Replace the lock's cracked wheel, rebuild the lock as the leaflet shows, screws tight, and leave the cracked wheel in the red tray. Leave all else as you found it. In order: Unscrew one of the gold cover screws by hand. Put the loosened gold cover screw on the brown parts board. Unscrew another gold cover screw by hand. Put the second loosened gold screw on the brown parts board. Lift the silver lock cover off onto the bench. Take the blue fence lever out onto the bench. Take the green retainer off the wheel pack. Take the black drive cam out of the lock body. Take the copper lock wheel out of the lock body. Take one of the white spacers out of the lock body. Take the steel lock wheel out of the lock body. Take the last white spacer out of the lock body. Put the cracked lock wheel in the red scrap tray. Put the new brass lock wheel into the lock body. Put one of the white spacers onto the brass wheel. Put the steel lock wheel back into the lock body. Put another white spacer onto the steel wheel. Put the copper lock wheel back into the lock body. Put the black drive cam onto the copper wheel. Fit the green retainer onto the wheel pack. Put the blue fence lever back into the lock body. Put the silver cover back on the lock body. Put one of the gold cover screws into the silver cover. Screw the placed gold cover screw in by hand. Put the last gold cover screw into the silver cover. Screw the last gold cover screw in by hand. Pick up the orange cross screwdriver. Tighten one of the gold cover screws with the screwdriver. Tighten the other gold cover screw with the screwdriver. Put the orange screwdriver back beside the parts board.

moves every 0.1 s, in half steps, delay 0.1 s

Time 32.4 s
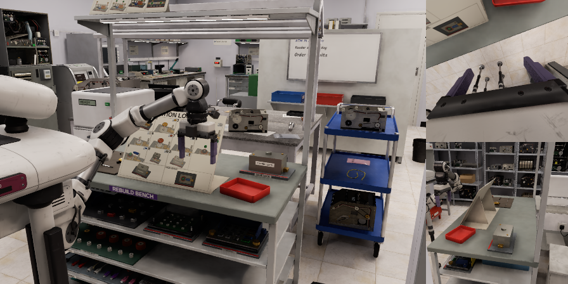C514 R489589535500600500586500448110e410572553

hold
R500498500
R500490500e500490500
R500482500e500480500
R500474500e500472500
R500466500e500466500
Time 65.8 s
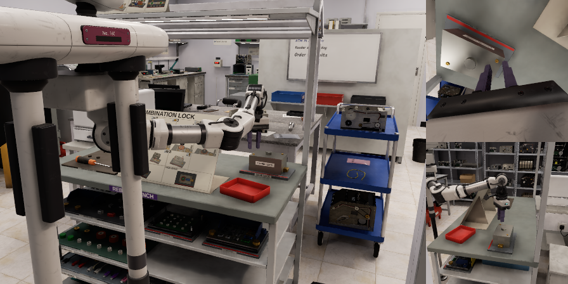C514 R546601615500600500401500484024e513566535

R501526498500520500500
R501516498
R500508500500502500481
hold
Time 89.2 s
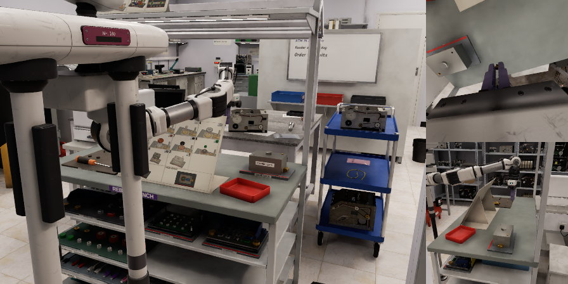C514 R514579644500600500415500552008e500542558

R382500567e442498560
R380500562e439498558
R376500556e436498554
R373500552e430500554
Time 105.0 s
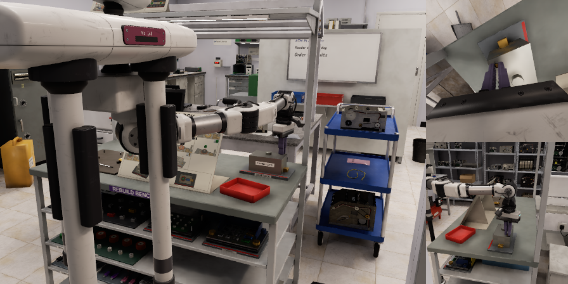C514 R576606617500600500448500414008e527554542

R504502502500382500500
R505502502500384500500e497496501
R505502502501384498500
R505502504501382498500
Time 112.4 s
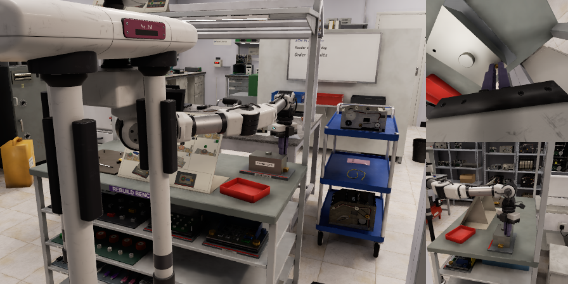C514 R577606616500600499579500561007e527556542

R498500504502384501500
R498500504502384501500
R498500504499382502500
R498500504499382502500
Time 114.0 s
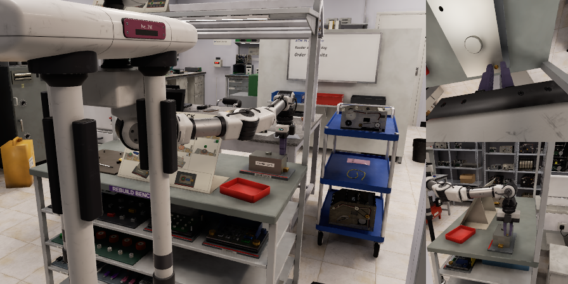C514 R576607617500600500550500586016e526559543

R502496496501618498500
R499500502501618498500
R500502500500618500500
R500502500502616501500
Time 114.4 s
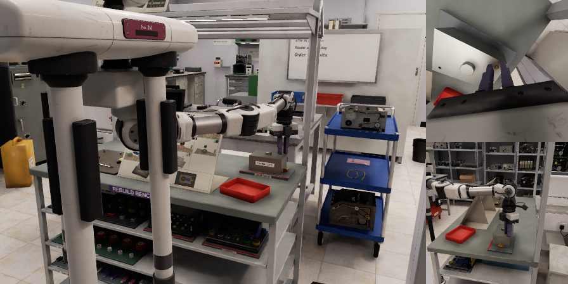C514 R577606617501600500599500515016e527556542

R500500500502616501500e504484495
R500498500500616500500
R501498498500618500500
R500502500501616498500e503502497
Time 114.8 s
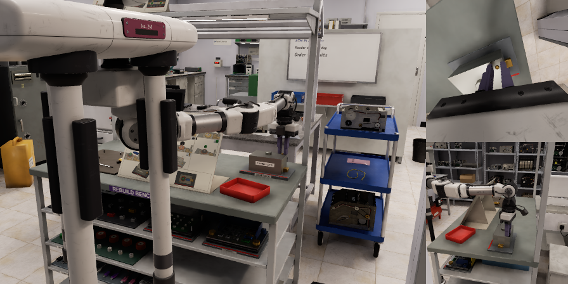C514 R576606617500600500574500433016e527554542

R500500500501616498500
R500498500502618501500
R500500500502618501500
R500502500500616500500e500498500
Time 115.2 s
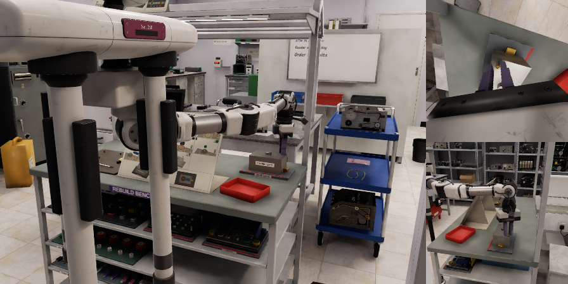C514 R577606617500600500495500400016e527555542

R500502500500616500500
R500498500501616498500
R500500500501616498500e503498499
R500500500500616500500
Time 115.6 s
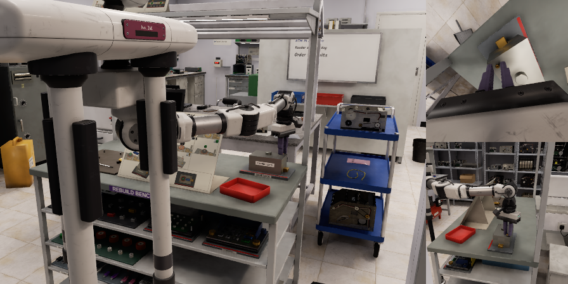C514 R576606617500600500420500440016e527556542

R500500500500618500500
R500500500501610498484
R500500500501568498500
R500500500500524500500
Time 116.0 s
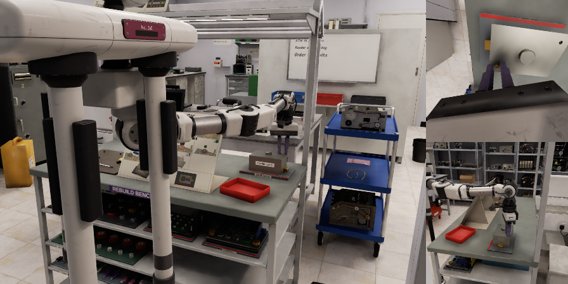C514 R577606617500600500402500518016e526556543

hold
hold
hold
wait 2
R500498500500450500500e502494496
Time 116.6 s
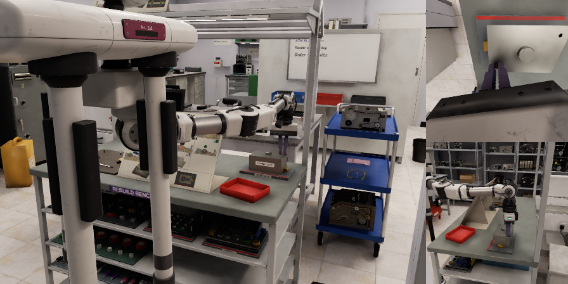C514 R577606617500600500403500522008e526557543

R500498500500402500500
R500498500500384500500
R502498501500384500500e503492499
R502498501499384502500
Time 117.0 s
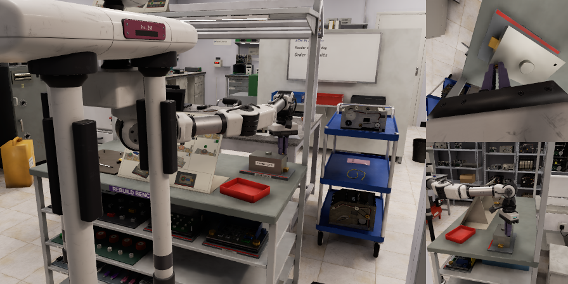C514 R576606617500600500407500465008e527556542

R502498501499384502500
R502498501500382500500
R504498502500382500500e503494499
R504498502500384500500
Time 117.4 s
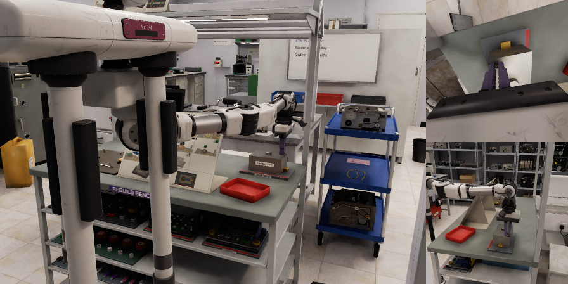C514 R576606617500600500468500405008e527556542

R503498503500384500500
R503498503500382500500e502496501
R503498503503382499500
R503500503503384499500
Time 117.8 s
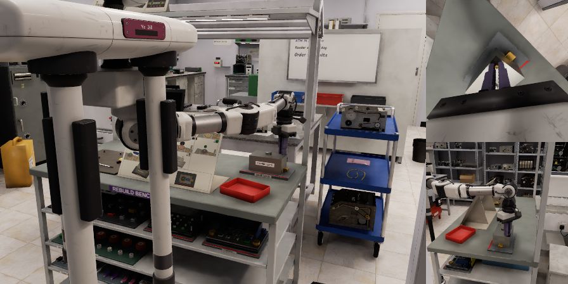C514 R576606616499600499553500415008e527555542

R503500503500384500500
R502500505500382500500
R502500505500382500500
R500500504500384500500
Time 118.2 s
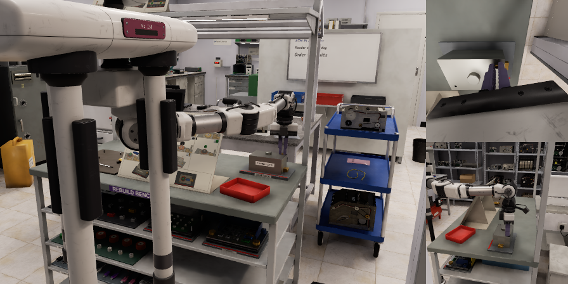C514 R576606616500600499599500488008e527555542

R500500504502384501500
R500500504502382501500
R500500504500382500500
R500500504500382500500
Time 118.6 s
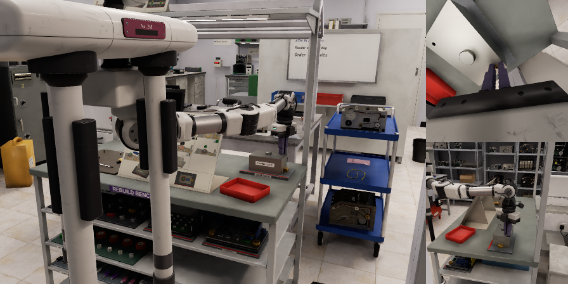C514 R577606616500600499572501569008e527556542

R500500504502382501500
R500500504502384501500
R500500504500384500500
R499500502500382500500
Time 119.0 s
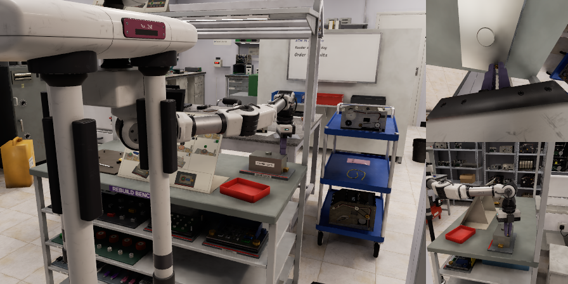C514 R577606616500600500492500600008e526556543

R499500502500390500510
R499500502500432500508
R499500502502486501500
R501500503502546501500
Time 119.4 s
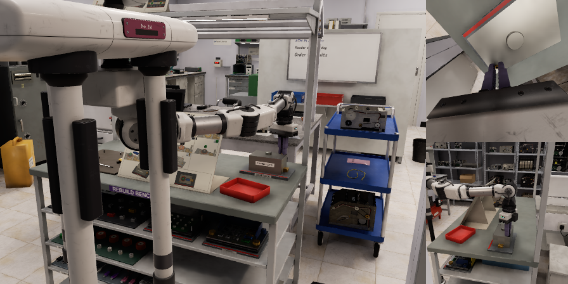C514 R577606617500600500427501569008e527557542

R501500503502592501500
R500500500500612500500
R500500500500616500500
R498502499500618500500
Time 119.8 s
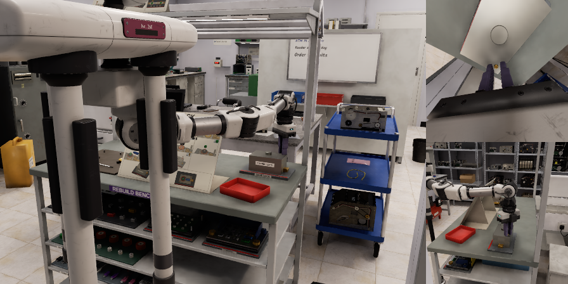C514 R577606617500600500475500597016e526558543

R498502499500618500500
R500500500501616498500
R500500500501616498500
R500500500500618500500e504468495
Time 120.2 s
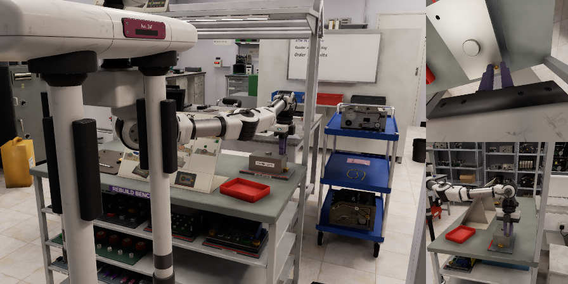C514 R576606617500600500560500580016e526560543

R500500500500618500500
R503496497500618500500
R500500500502616501500
R500500500503616499500
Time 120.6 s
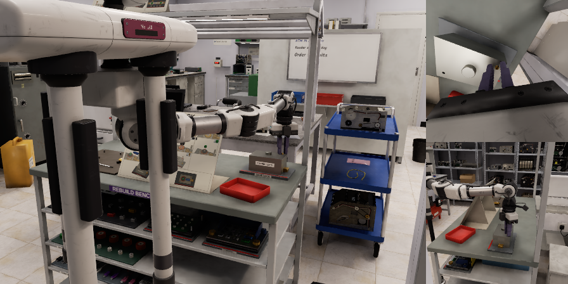C514 R576606617500600500600500504016e526557543

R500500500501616498500e505478494
R500500500500616500500
R503498497502618501500
R500502500502618501500e503502499
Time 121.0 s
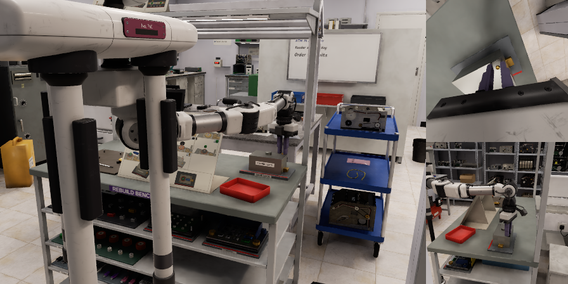C514 R577606617501600500567499426016e527554542

R500500500500616500500
R500498500500616500500
R500500500501616498500e503500499
R500502500501616498500
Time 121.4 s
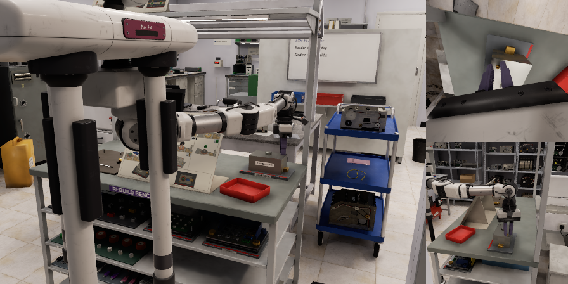C514 R577606617500600500484500401016e526555543

R500500500503616499500
R500500500502618501500e501500498
R500500500500618500500
R500498500500616500500
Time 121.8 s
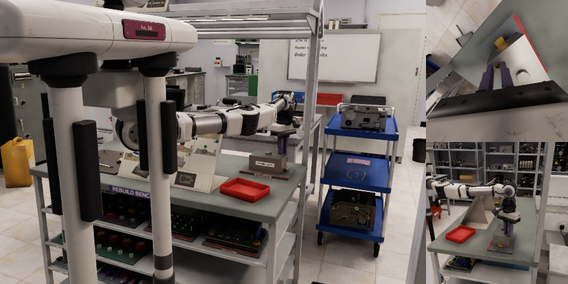C514 R577606617500600500414500450016e527556542

R500500500501608498484
R500500500501568498500e502498495
R498500499500524500500
R500500500
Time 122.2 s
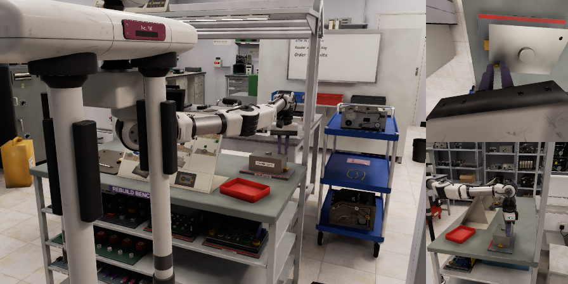C514 R577606617500600500402500520016e527556542

hold
hold
hold
hold
R500502500500452500500
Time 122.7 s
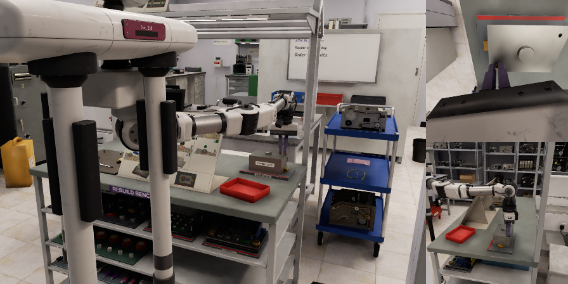C514 R577606617500600500402500522007e526555543

R500502500500402500500
R500502500500384500500
R500502500499384502500e501494498
R502502501499384502500
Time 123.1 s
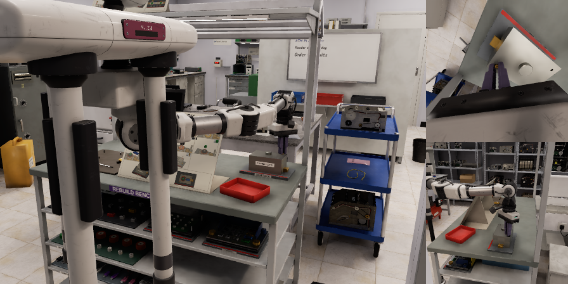C514 R576606617500600500411500454007e527556542

R502502501500384500500
R502502501500382500500
R504502502500382500500e500496500
R504502502500384500500
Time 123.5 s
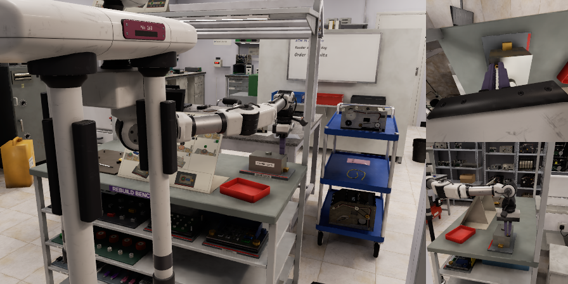C514 R576606617499600500479500402007e527556542

R503502503501384498500
R503502503501382498500
R503502503500382500500e500494500
R503502503500384500500
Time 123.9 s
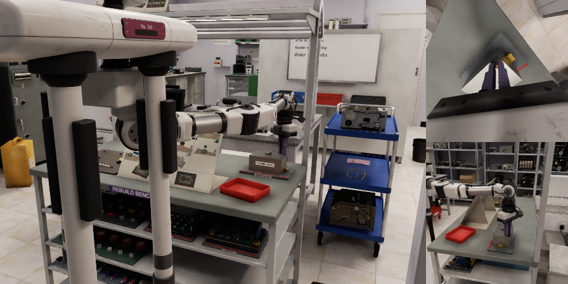C514 R576606616500600500563500422007e527555542

R503502503500384500500
R502502505500382500500
R500502504500382500500
R500502504501382498500
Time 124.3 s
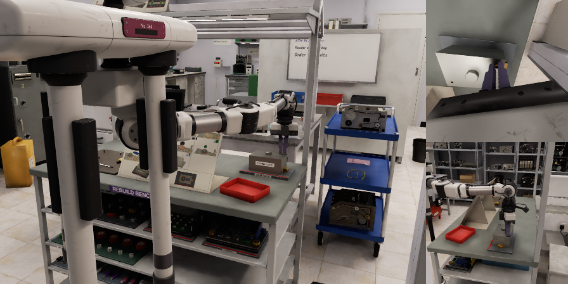C514 R576606616499600499600501499007e527555542

R500502504502382501500
R500502504502384501500
R500502504500384500500
R500502504500382500500
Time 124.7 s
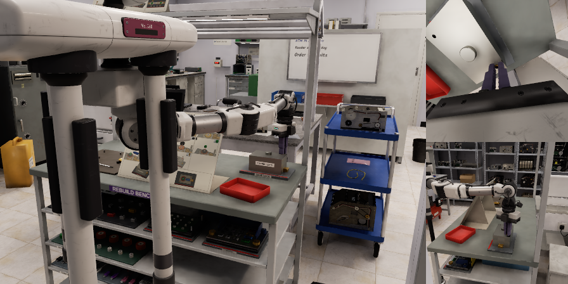C514 R577606616500600500564500577007e527555542

R500502504500382500500
R498502504500382500500
R498502504500382500500
R499502502500384500500
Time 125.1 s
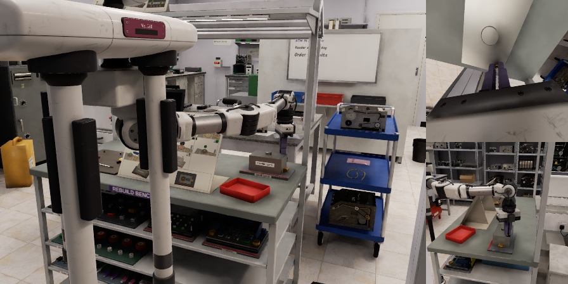C514 R577606616500600500481500598007e527556542

R499502502499392502510
R499502502499432502509
R499502502500484500500
R499502502502544501500
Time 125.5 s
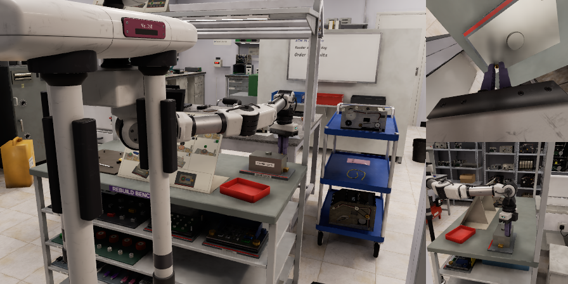C514 R576606617500600500427500568016e526556543

R500500500502588501500
R500500500500608500500
R500500500501612498500
R500500500501612498500
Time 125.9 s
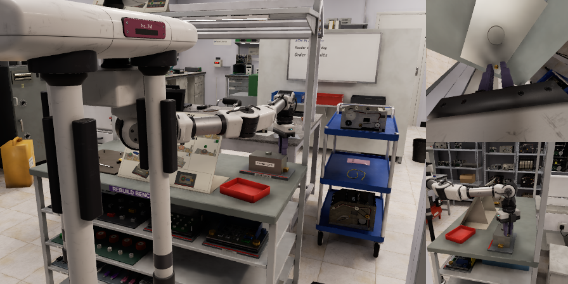C514 R577606617500600500484500599016e526557543

R500500500500612500500
R500500500500612500500e503468497
R500500500500610500500
R503498497500612500500
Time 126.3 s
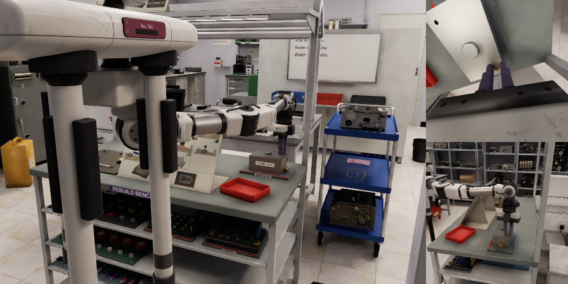C514 R577606617501600500563500578016e526556542

R500502500502612501500
R500502500501612498500
R500500500501612498500
R500498500502610501500
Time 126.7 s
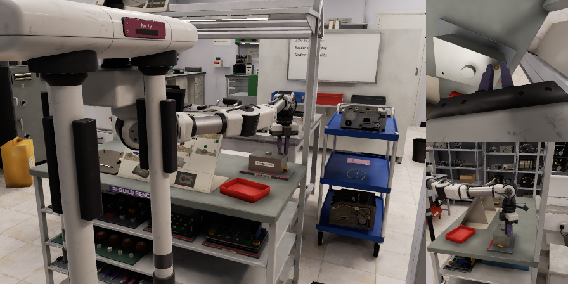C514 R577606617500600500600500504016e527556542

R500500500502610501500
R500500500500612500500e503478497
R497500501500612500500
R501498498500612500500
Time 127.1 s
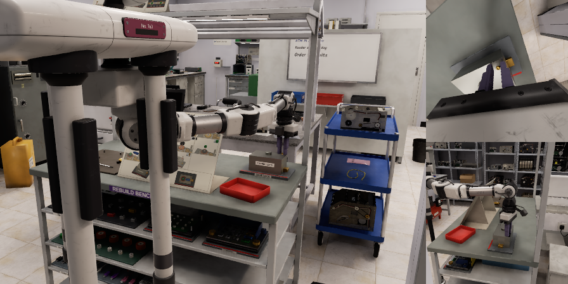C514 R577606617500600500569500428016e527556542

R500502500502612501500e503500499
R502500501501612498500
R501498498501612498500
R500500500502610501500
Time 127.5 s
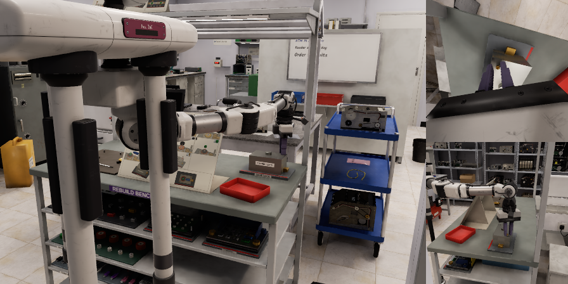C514 R577606617500600500491500400016e527555542

R500500500502610501500
R500500500500612500500e501496498
R500500500500604500484
R500500500500566500500
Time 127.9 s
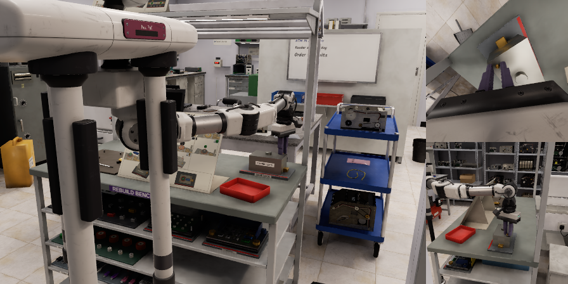C514 R577606617500600500420500440016e527555542

R499500502500524500500
R500500500
hold
hold
hold
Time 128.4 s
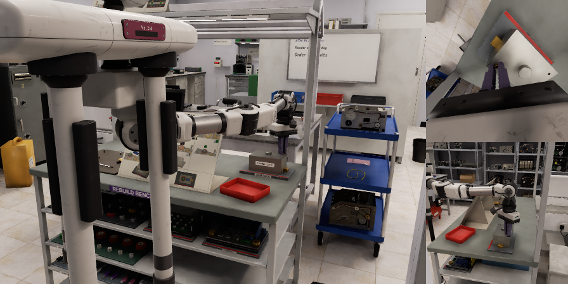C514 R576606617500600500410499457008e526556543

hold
R502500501501452498500
R502500501500404500500e502494495
R502500501500388500500
R502500501500386500500
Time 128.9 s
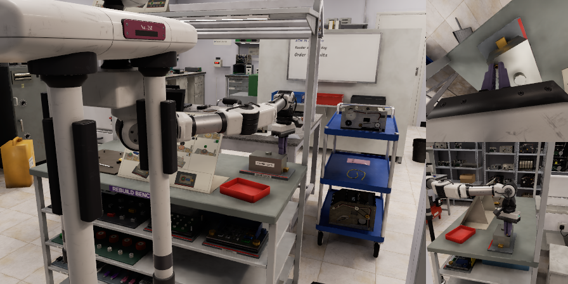C514 R576606617500600500438500422008e527555542

R502500501500386500500
R502500501500386500500e503496499
R504500502500386500500
R504500502500386500500
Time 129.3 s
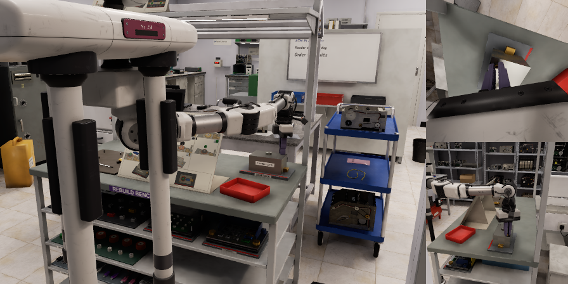C514 R576606616500600500517500401008e527555542

R503500503500386500500
R503500503501386498500
R503500503501386498500
R503500503500384500500
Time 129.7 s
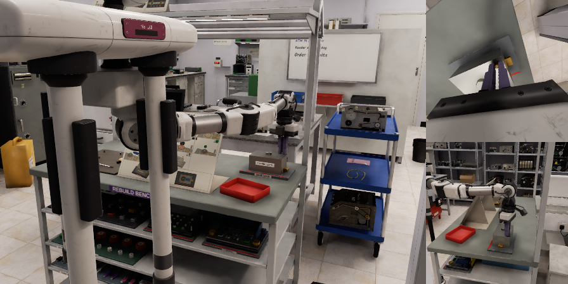C514 R576606616500600500585500447008e527555542

R502500505500384500500
R500500504500386500500
R500500504502386501500
R500500504502386501500
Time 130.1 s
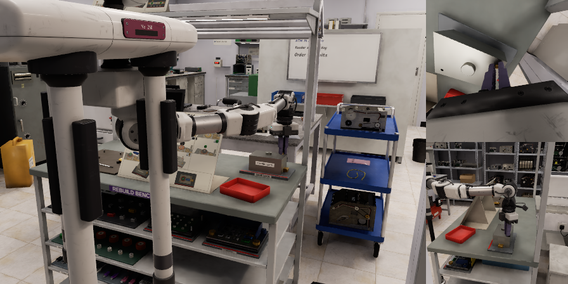C514 R577606616500600499596500529008e527556542

R500500504502386501500
R498500504500386500500
R498500504500384500500
R499500502500384500500
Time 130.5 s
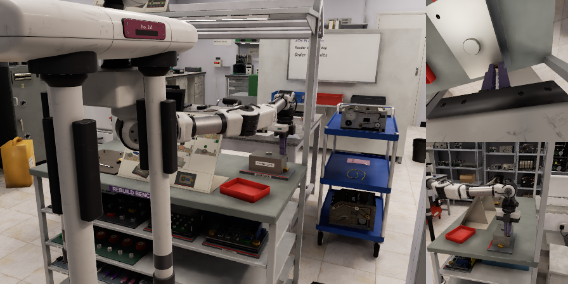C514 R577606616500600500542500591008e527556542

R499500502500386500500
R499500502500388500500
R499500502499388502500
R499500502499396502500
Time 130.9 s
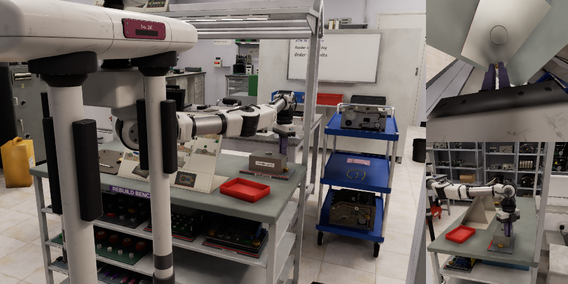C514 R577606617500600500458500591008e527557542

R499498502500436500500
R498496499500478500500
hold
hold
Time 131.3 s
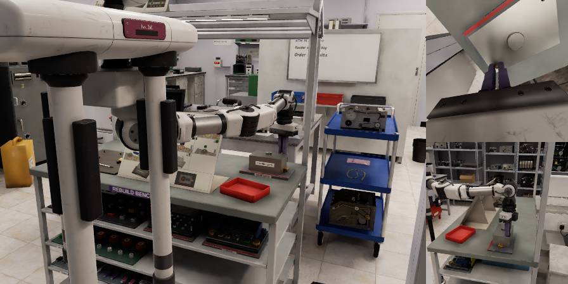C514 R577606617500600500427500568008e526557542

R500500500500500500500
hold
R500498500
R500492500
R500484500
R500472500
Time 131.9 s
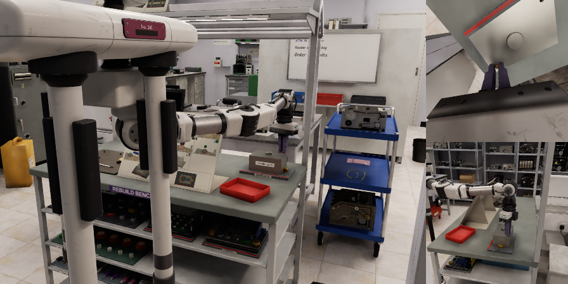C514 R576604617500600500426500568008e526556543

R497460501
R487448509
R473440521
R446438537
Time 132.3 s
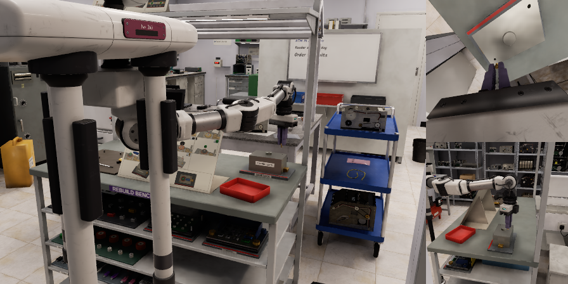C514 R575595618500600500426500568008e526552544

R422438550
R401446563e477474531
R389454566e474478534
R383468565e472486538
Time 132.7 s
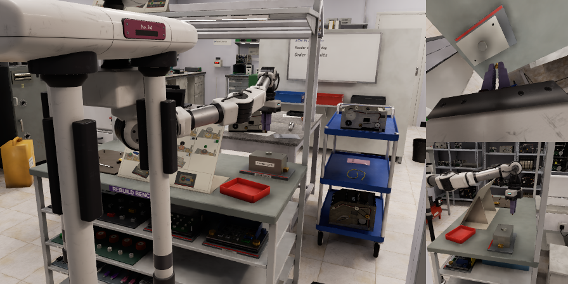C514 R557582630500600500426500568008e522546549

R383480565e468492542
R382490563e465500543
R379498559e462504544
R379500555e460506541
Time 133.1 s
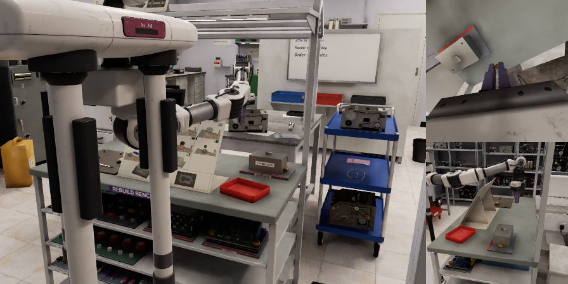C514 R531578644500600500426500568008e515544559

R378500552e455500546
R377500550e451498546
R374500546502500501500e450502543
R373500543e445500543
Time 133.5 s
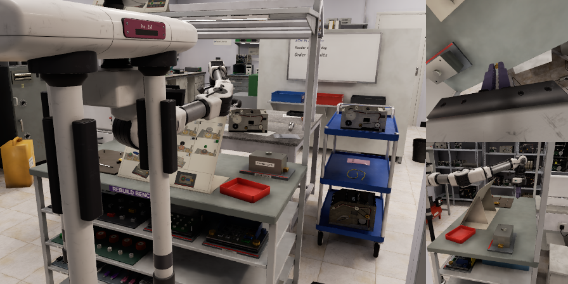C514 R504578656500600500426500568008e505544569

R372500541e438496544
R372500536
R371500532
R370500529
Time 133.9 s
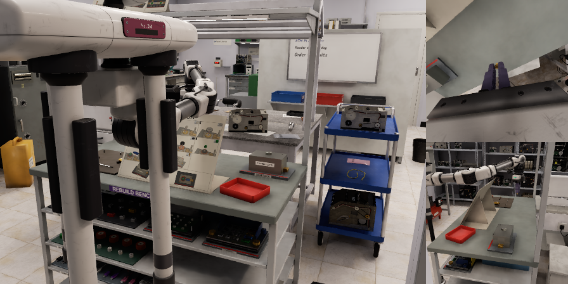C514 R475578665500600500426500568008e492544579

R370500525
R368500519e419490529
R366498514
R366498510
